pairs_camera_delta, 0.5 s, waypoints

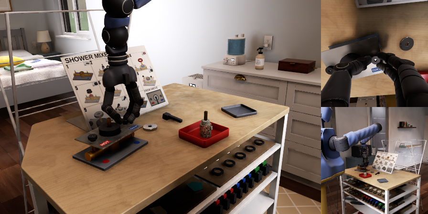R -120 34 904, 5 94 35, 80 -25 55, 12, tips 0 -18 176, 15 17 177, -15 16 177. Camera 420, -4 -94 -33

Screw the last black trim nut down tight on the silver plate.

position x=+0 y=+0 z=+2 rotation rx=+1.7 ry=+51.6 rz=+18.1 grip=-12 thumb thumb_x=+0 thumb_y=+14 thumb_z=-6 index index_x=+0 index_y=-9 index_z=-3 middle middle_x=+0 middle_y=-8 middle_z=-3
